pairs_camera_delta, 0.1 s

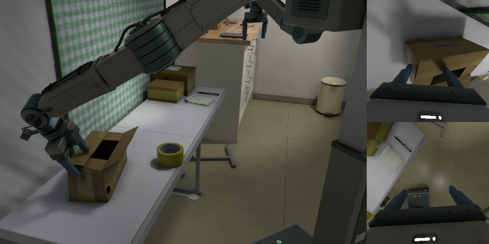R 360 -435 1681, 0 91 40, 88 -19 43, 110. L -308 115 986, 31 70 65, 9 -70 71, 81. Camera 626, 1 -91 -41

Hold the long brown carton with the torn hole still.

R: position x=-1 y=+0 z=+0 | L: position x=+1 y=+4 z=+1 rotation rx=-0.6 ry=-0.2 rz=-0.3 grip=-1
